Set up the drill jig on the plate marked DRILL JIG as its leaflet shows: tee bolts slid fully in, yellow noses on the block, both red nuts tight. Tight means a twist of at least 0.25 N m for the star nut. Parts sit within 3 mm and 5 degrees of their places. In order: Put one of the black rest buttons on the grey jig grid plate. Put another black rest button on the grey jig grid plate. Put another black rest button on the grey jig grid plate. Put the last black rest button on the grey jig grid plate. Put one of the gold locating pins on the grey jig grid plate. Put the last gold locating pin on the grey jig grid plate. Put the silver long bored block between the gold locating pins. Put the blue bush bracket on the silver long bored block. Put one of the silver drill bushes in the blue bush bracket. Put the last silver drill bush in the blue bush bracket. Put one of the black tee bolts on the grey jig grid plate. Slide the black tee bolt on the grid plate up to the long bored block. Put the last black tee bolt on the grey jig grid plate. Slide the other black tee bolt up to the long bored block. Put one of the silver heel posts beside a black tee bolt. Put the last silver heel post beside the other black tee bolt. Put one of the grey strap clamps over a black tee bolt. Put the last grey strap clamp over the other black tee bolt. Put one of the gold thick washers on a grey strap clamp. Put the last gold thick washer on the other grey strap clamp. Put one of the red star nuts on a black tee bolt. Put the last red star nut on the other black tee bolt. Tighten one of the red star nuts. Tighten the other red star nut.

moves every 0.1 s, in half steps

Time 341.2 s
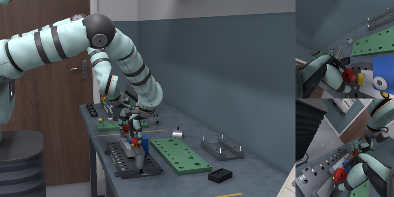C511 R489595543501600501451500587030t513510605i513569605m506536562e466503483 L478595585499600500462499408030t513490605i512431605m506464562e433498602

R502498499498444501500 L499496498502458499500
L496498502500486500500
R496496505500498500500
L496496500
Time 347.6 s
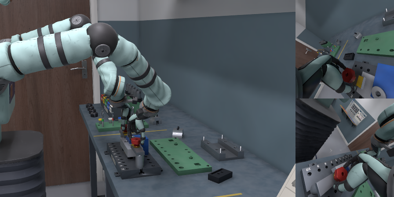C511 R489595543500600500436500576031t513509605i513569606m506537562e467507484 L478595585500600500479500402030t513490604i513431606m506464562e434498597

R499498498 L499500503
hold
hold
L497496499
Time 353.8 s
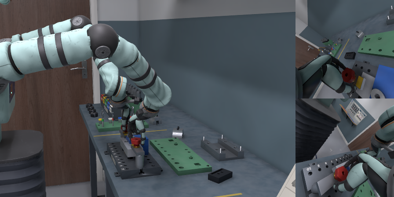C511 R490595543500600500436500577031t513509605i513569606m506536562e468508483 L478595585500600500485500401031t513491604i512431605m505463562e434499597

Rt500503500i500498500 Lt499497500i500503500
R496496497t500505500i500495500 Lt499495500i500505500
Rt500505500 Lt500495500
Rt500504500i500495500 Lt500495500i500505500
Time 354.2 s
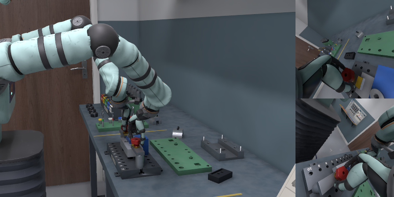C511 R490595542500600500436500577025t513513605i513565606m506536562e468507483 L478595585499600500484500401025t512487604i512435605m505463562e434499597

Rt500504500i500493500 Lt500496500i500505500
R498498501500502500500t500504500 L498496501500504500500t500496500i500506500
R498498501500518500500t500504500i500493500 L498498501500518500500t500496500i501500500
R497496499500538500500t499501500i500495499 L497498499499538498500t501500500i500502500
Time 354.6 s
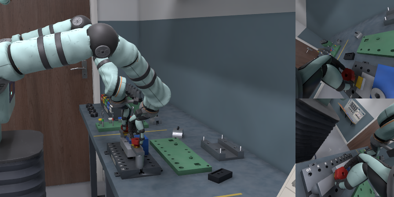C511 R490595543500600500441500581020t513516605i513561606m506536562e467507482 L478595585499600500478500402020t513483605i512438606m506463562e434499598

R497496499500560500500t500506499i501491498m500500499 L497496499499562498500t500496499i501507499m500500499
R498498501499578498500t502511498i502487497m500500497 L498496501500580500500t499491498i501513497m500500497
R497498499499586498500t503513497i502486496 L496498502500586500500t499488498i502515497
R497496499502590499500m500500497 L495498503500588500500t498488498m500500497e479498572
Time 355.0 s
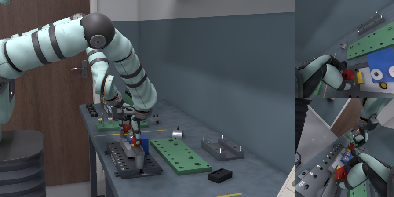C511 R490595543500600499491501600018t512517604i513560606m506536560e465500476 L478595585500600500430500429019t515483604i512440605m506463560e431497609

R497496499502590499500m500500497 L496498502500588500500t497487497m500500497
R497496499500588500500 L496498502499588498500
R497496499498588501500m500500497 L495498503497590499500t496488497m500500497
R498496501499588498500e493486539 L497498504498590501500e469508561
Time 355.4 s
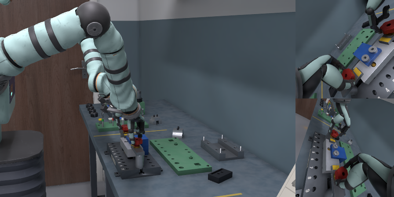C511 R490595543499600500556500583018t512517604i514560606m506536556e463493480 L478595585500600500401500489019t516482604i512439605m506463557e425498626

R497496499499590498500e502508526 L497498504500588500500
R496496497499590498500m500500498e509524518 L497498504499588498500t494488498i502513497m500500498
R496496497498590501500e511532526 L499498503497590499500
R496496497498588501500 L500496500498590501500
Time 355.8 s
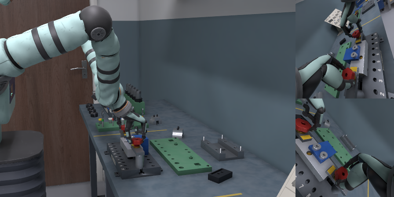C511 R490595543500600500596500529018t511517604i514559605m506536554e464497484 L478595585500600500415500553018t516482604i512440605m506463554e421497630

R496496497497588499500t504511498m500501499 L497496499500590500500t494489497m500499498
R495496498499590498500 L497496499500590500500e525512467
R495496498500590500500 L499496498500590500500e524534485
R495496498498590501500t506511498i500487497 L499496498500588500500e524554499
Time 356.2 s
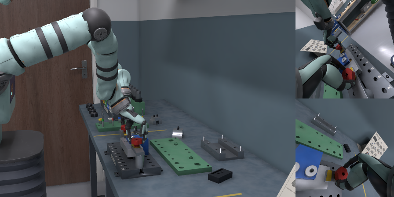C511 R490595543500600500593501463019t511517604i514559605m506537553e461497500 L478595585501600500468500595019t516482604i512440605m506462553e426498625

R495496498498590501500 L497496499501588502500e525566501
R495496498500584500500e477514564 L498496501501582502500t492489497i503513497
R496496500500552500500 L498496501500550500500
L496496497500518500500
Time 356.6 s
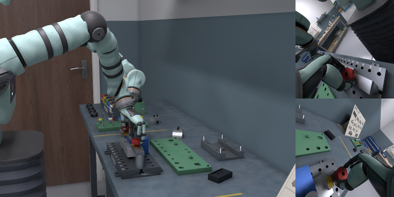C511 R490595542499600500559501419019t511517604i514559606m506537553e457498512 L478595585500600500522501598019t516482604i512438605m506462552e430508623

hold
R496496500500502500500t508512498
hold
hold
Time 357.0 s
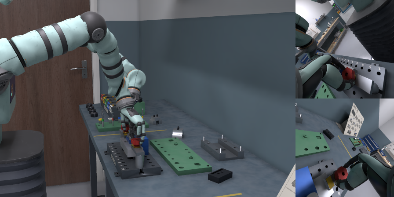C511 R490595542499600500558500418019t511517604i514560606m506537553e457499513 L478595585500600500523500597019t515482604i512439605m506462552e430508623

hold
L495496498
L492496497
hold
L495494498
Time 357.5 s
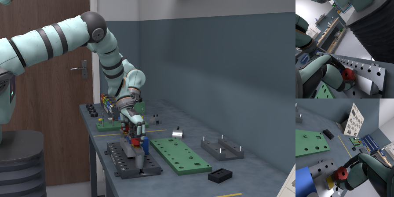C511 R490595542499600500558500419019t511517604i514560606m506537553e457499513 L478595585500600500523500597020t514483604i512439605m506462552e430508623

hold
hold
Rt504506499i499493498 Lt497494499i502508499e504508503
R496496502t499500500i500499500 Lt500499500i500500501
Rt500499500i500501500 L497494499t500501500i500499500e500514504
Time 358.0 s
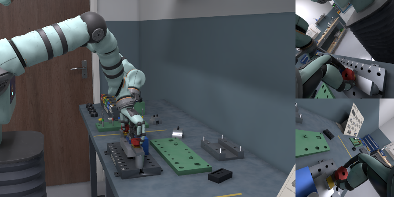C511 R490595543499600500558500418020t510516604i514561606m506537553e457499513 L478595585500600500523500597021t515484604i511438606m506462552e429508624

R497496499500496500500t500498500i500501500 L497494499502498499500t500501500i500498500e500514509
R497498499500478500500t501497500i500501500 L497496499502480499500t499502500i500498499e494500514
R497498499500454500500i500502500 L496498497500456500500t499503500i500498500
R499498498500426500500t501494500i500507500m500499503 L496498497500426500500t499506500i501494500m500501504
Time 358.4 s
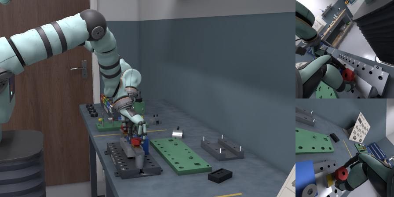C511 R490595543499600499577500436024t511514604i514564606m506537553e457497510 L477595585499600500499500600025t514486604i511435605m506462553e427507628

R499498498502404499500i499507499m500500505 L499496498499404498500t499505500i501495500m500502506
R496498497503394501500t501497500i499504499m500500506e533502406 L499496498499394498500m500501507
R496496497503392501500t501499500m500500505e538520386 L498496496500392500500m500500505
R498496496502394499500m499500504 L498496496500392500500t499501500m500500504
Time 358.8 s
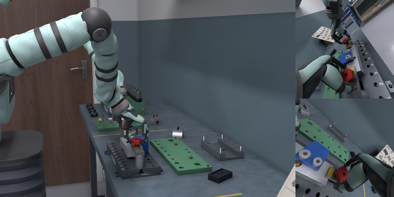C511 R490595543499600499599501510030t512510604i513569605m506537560e463497492 L478595585499600499427500568031t514490604i512431605m506464560e422497630

R500496496502394499500m499500503 L498496496502392499500e509462452
R499498498503392501500 L499496498502394499500
R499498498503392501500m500500501e500500444 L498496501502394499500e519500463
R499496498503392501500 L498498501502392499500e524532485
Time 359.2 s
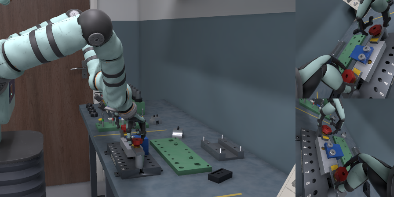C511 R490596542500600499560501580030t512510604i513569605m505537562e465499475 L478594584500600499400500493031t513491604i512431605m506464562e425492621

R498496501503396501500 L495500503503392501500e528534476
R498496501503418501500 L495500503501394502500
R499496498500444500500 L496498500501394502500
R501496497500470500500 L498496496503394501500
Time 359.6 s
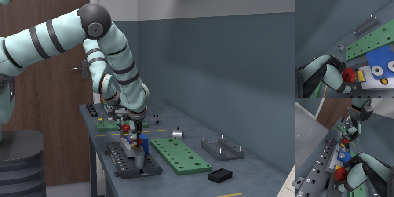C511 R490595543501600500509500600030t512510604i513569605m505537562e464495480 L478595586500600499437499422031t513491604i512431605m506464562e431496610

L497496495503402501500
L497496495502438499500
L496496497502478499500
hold
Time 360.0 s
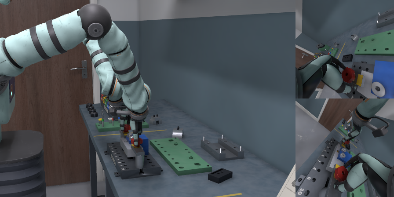C511 R490595542500600500508500600030t512510604i513569605m505537562e464495481 L477595585500600500471500404031t513491604i512431605m506464562e433497599

hold
L498498501
R497498499
L500498500
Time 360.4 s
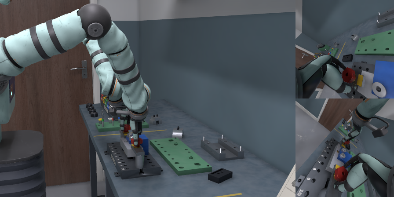C511 R490596542500600500508500600030t512510604i513569605m505537562e464495481 L477595585500600500470500404031t513491604i512431605m506464562e434497599

L500500500
hold
hold
L498496501
hold
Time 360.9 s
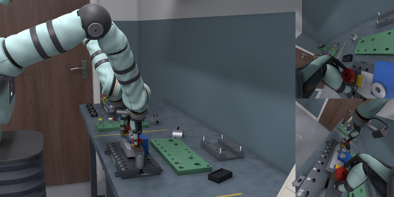C511 R490595542500600500508500600030t512510604i513569605m505537562e464495481 L478595585500600500470500405031t513491604i512431605m506464562e434498599

L498490501
L496480502
L496474502
L498470501
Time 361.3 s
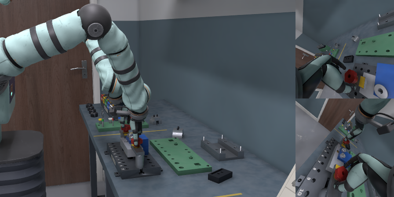C511 R490595542500600500508500600030t512510604i513569605m505537562e464495481 L478591585500600500470500405031t513491604i512431605m506464562e433495599

L497476499
hold
L498496501
hold
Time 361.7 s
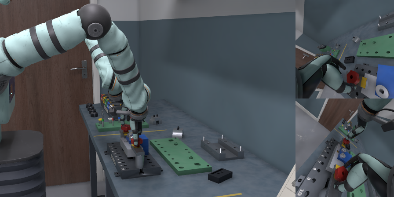C511 R490595542500600500508500600030t512510604i513569605m505537562e464495481 L478589585500600500470500405031t513491604i512431605m506464562e432494599

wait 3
L496496502
hold
L496496500
hold
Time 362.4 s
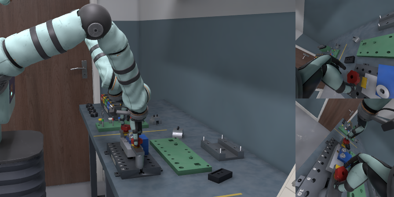C511 R490595542500600500508500600030t512510604i513569605m505537562e464495481 L478589585500600500470500405031t513491604i512431605m506464562e432493600

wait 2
Lt500502501i501497501m499500504
Lt500508501i503491501m499498518
Lt500515500i505485500m499481536
Lt500516498i505485498m500453537
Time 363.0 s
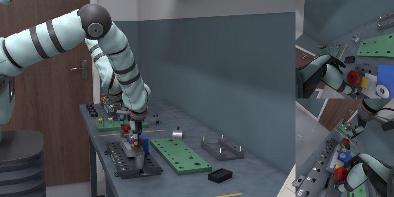C511 R490595542500600500508500600030t512510604i513569605m505537562e464495481 L478589585500600500470500405045t513498605i515421606m504462581e432493600

Lt500512498i505490498m501454524
Lm501468508
Lm501484500
hold
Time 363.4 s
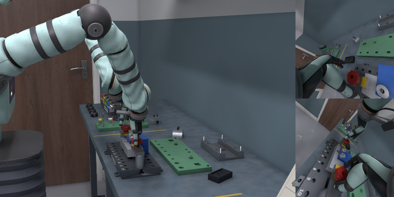C511 R490595542500600500508500600030t512510604i513569605m505537562e464495481 L478589585500600500470500405081t513510603i520412605m505415606e432493600

hold
L498498501t500496501i500504501m500505500
Lt500490501i500510501m500511500
L498498501t500487501i500513500m500512500
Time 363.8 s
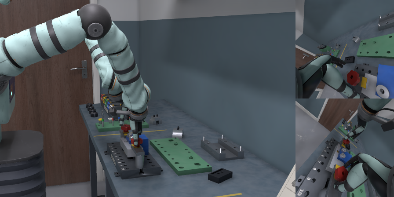C511 R490595542500600500508500600030t512510604i513569605m505537562e464495481 L478589585500600500470500405077t513506604i520416606m505417605e432494600

Lt500487500i500511500m500512500
Lt500489500i500509500m500507500
Lt500496500i500501500m500503500
Lt500498500i500500499m500501500
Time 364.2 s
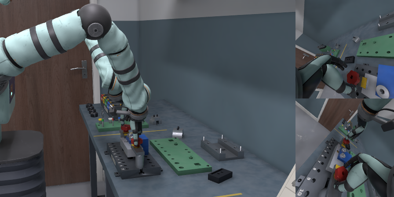C511 R490595542500600500508500600030t512510604i513569605m505537562e464495481 L478589585500600500470500405053t513493605i520428606m505427605e432494600

Lt500499500i500499500
Lt500494500i500503500m500503500
Lt500498500i500504500m500503500
Lt500496500
Lt500501500
hold
L498498501
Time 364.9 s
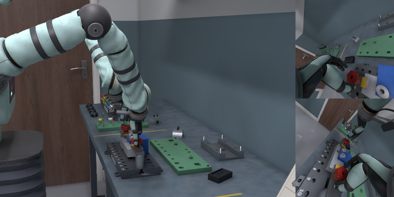C511 R490595542500600500508500600030t512510604i513569605m505537562e464495481 L478589585500600500470500405047t513490605i520431605m505430605e432494600

L498500501
hold
L497502499
L496504500
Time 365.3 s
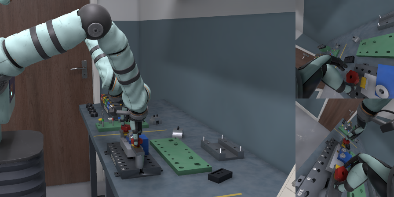C511 R490595542500600500508500600030t512510604i513569605m505537562e464495481 L478590585500600500470500405047t513490605i520431605m505430605e432494599

L496506502
L498508501
L498508501
L498508501
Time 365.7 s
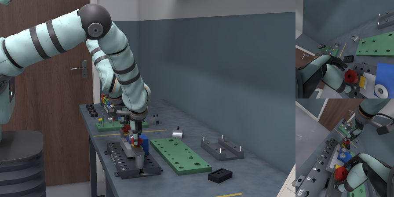C511 R490595542500600500508500600030t512510604i513569605m505537562e464495481 L478592585500600500470500405047t513490605i520431605m505430605e433496599

L497508499
L497508499
L496506502
L496504502
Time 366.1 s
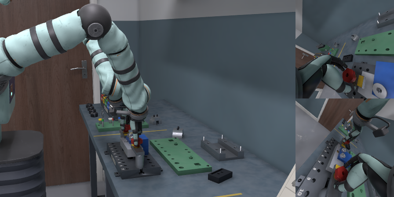C511 R490595542500600500508500600030t512510604i513569605m505537562e464495481 L478595585500600500470500405047t513490605i520431605m505430605e433497599

L498502501
hold
hold
R497496499t500502500i499498500 Lt500499500i500502500m500502500
Rt500505500i499495500 Lt500495500i500505500m500505500
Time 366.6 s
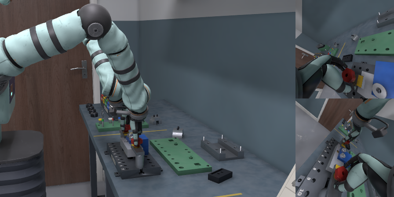C511 R490595542500600500508500600030t512510604i513569605m505537562e464495481 L478595585500600500470500405047t513490605i520431605m505431605e434498599

R496496500t500505500i500495500 Li500505500m500505500
Rt500505500i500495500 Li500505500m500505500
Rt500504500i500495500 Lt500496500i500505500m500505500
Rt500504500 Lt500496500i500504500m500505500
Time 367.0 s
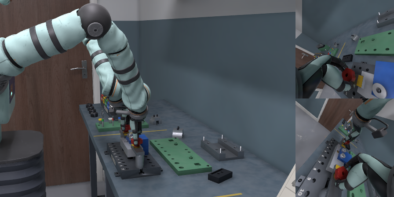C511 R490595542500600500508500600022t513515604i513563605m505537562e463495480 L478595585500600500470500405036t513486605i520438605m505437605e434498599

Rt500503500i500501500 Lt500499500i500504500m500505500
Rt500499500i501500500 Lt500501500i500499500m500505500
Rt501511498i502487498m500500499 Lt500493499i500502500m500503499
Rt502524493i503475493m500500497 Lt501479495i499508498m500508497
Rt503532488i504469488 Lt502474493i499512498m500510496
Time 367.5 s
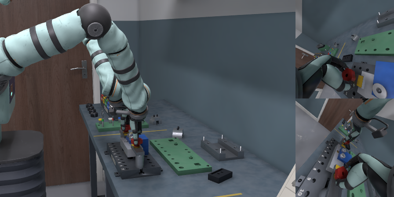C511 R490595542500600500508500600018t513518604i513560605m505537561e463495480 L478595585500600500470500405031t513484605i520440605m505440605e434498599

R497496499500502500500m500500497 L497496499500502500500
R497496499500512500500t504532488i504469487m500500497 L498496501500512500500t503475493i499512497m499512496
R498496501500526500500 L498496501500526500500t503476493i498512497
R498496501500542500500m500500497 L498496501500540500500
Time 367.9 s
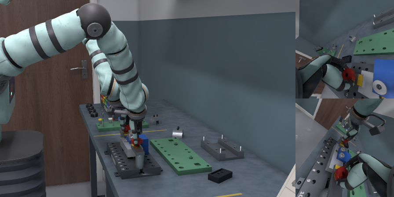C511 R490595542500600500518500598017t510519604i515560605m505537557e463495479 L478595585500600500461500408029t514483604i520441605m504442605e433497600

R497496499500552500500 L498496501500552500500t501473491i498513496m500512495
R497496499500556500500t509532488m500500498e504512478 L497496499500558500500t499470489i499515495m501513494
R500496500500554500500t512532488i501469487m500500498 L499496498498554501500t497467487i499517495m501514494
R502496499500534500500 L501496497497534499500t495468488i499518495
